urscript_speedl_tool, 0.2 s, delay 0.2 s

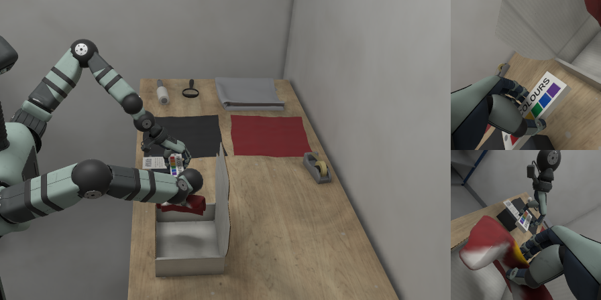R -70 963 1207, -2 98 21, -11 -21 97, 22, tips 13 12 105, 18 48 105, 4 45 107, -11 42 103. L -104 1003 1417, 6 100 0, -99 6 -9, 40, tips 13 -12 105, 18 -65 105, 4 -64 105, -11 -64 102. Base. Camera 2041, 3 55 84, 100 -6 0

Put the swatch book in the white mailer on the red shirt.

speedl(in_tool([-0.025, 0.031, 0.158, -0.05, 0.00, 0.04]), a=5) # right
rq_move(234) # right
set_thumb([0.000, 0.000, 0.000]) # right
set_index([0.000, 0.000, 0.000]) # right
set_middle([0.000, 0.000, 0.000]) # right
set_ring([0.000, 0.000, 0.000]) # right
speedl(in_tool([0.000, 0.002, -0.001, 0.00, 0.00, 0.00]), a=5) # left
rq_move(177) # left
set_thumb([0.000, 0.000, 0.000]) # left
set_index([0.000, 0.000, 0.000]) # left
set_middle([0.000, 0.000, 0.000]) # left
set_ring([0.000, 0.000, 0.000]) # left
set_base([0.000, 0.000, 0.00])
